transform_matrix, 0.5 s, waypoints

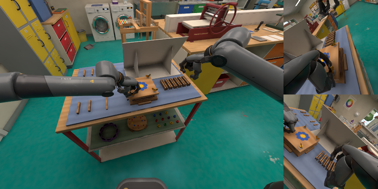R 574 -240 189, 1 0 -100, 92 39 0, 17, tips 17 23 108, 26 70 109, 6 44 74, -13 40 66. L 543 49 80, 1 -1 -100, -68 73 -1, 1, tips 17 -32 107, 25 -56 108, 6 -45 63, -13 -42 57. Base. Head 0 47. Camera 130 -1 521, 68 -1 -73, -1 -100 0
right matrix: -0.387 0.922 0.006 0.574 0.922 0.387 -0.003 -0.240 -0.005 0.004 -1.000 0.189; gripper: 0.017; thumb: 0.017 0.023 0.108; index: 0.026 0.070 0.109; middle: 0.006 0.044 0.074; ring: -0.013 0.040 0.066
left matrix: -0.733 -0.680 0.007 0.543 -0.680 0.733 -0.007 0.049 -0.001 -0.010 -1.000 0.080; gripper: 0.001; thumb: 0.017 -0.032 0.107; index: 0.025 -0.056 0.108; middle: 0.006 -0.045 0.063; ring: -0.013 -0.042 0.057
base: 0.000 0.000 0.000
head: -0.008 0.819

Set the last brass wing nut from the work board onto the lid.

right matrix: -0.375 0.927 0.003 0.574 0.927 0.375 0.003 -0.239 0.002 0.004 -1.000 0.189; gripper: 0.018; middle: 0.006 0.044 0.075
left matrix: -0.747 -0.665 0.004 0.542 -0.665 0.747 -0.005 0.050 0.000 -0.007 -1.000 0.085; gripper: 0.000; thumb: 0.019 -0.041 0.103; index: 0.025 -0.048 0.104
head: -0.006 0.819
